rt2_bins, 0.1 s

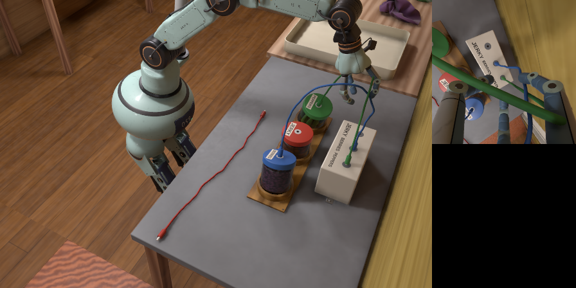R 676 -5 335, 36 0 -93, 58 -79 22, 47, tips 0 -29 147, 32 19 147, -25 15 147. Base. Camera 775 -1044 1106, -34 61 -71, 88 48 0

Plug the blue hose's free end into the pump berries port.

0 128 128 125 128 128 128 166 128 128 128 127 127 128 128 128 128 128 128 128
